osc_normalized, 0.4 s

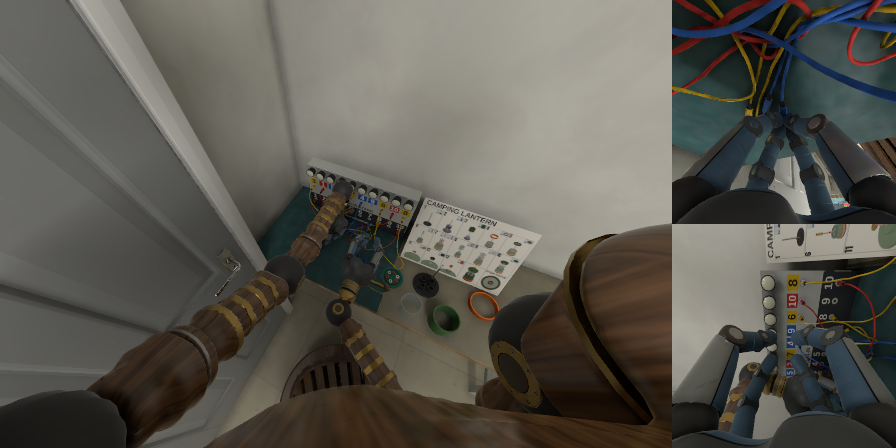R 511 -223 215, 81 -59 0, 42 57 -71, 36, tips 0 -27 179, 28 0 179, 0 28 179, -28 0 179. L 661 -72 42, -15 28 -95, -32 -92 -22, 0, tips 0 11 181, 12 -2 182, -1 -6 182, -11 2 181. Base. Head -10 54. Camera 106 -15 946, 57 -11 -81, -18 -98 0

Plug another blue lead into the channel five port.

[0.000, 0.000, 0.000, 0.000, 0.000, 0.000, 0.64, 0.000, 0.000, 0.000, 0.000, 0.000, 0.000, 0.000, 0.000, 0.000, 0.000, 0.000, 0.000, -0.019, 0.010, 0.082, -0.024, -0.060, -0.014, 1.00, 0.000, 0.000, 0.000, 0.000, 0.000, 0.000, 0.000, 0.000, 0.000, 0.000, 0.000, 0.000, 0.000, 0.000, 0.000, 0.000, 0.000]
